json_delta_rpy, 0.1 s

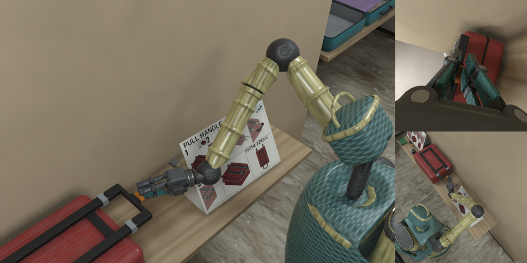R 602 341 201, 48 87 -8, -1 -9 -100, 12. Camera -233 929 1412, 51 -52 -68, -70 -71 1

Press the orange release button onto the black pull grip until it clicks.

{"arm": {"position": {"x": 0.5, "y": 0.5, "z": 0.6}, "grip": 0.00}}
